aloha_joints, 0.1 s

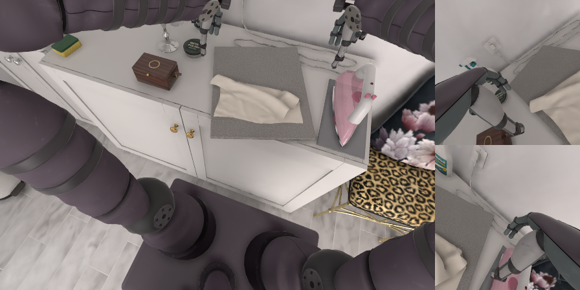R joints -17 15 7 105 -46 38 41, 625 -104 1070, 1 0 -100, 99 14 1, 79, tips 15 -6 141, 24 87 141, 6 87 141, -9 32 71, -22 32 63. L joints -9 -4 3 120 -45 36 39, 543 248 1067, 1 0 -100, -100 -5 -1, 78, tips 15 6 141, 24 -87 141, 6 -87 141, -9 -32 71, -22 -31 63. Torso joints 453. Camera 31 23 1477, 43 17 -89, 36 -93 0
[-0.153, -0.063, 0.054, 2.103, -0.789, 0.630, 0.676, 0.69, 0.015, 0.006, 0.141, 0.024, -0.087, 0.141, 0.006, -0.087, 0.141, -0.009, -0.032, 0.071, -0.022, -0.031, 0.063, -0.303, 0.259, 0.124, 1.829, -0.810, 0.669, 0.711, 0.69, 0.015, -0.006, 0.141, 0.024, 0.087, 0.141, 0.006, 0.087, 0.141, -0.009, 0.032, 0.071, -0.022, 0.032, 0.063, 0.453]

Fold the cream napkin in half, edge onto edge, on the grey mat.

[-0.180, -0.151, 0.126, 2.265, -0.895, 0.654, 0.903, 0.56, 0.015, 0.000, 0.140, 0.024, -0.075, 0.141, 0.006, -0.075, 0.141, -0.009, -0.032, 0.071, -0.022, -0.031, 0.063, -0.308, 0.157, 0.151, 1.989, -0.774, 0.601, 0.648, 0.56, 0.015, 0.000, 0.140, 0.024, 0.075, 0.141, 0.006, 0.075, 0.141, -0.009, 0.032, 0.071, -0.022, 0.031, 0.063, 0.453]
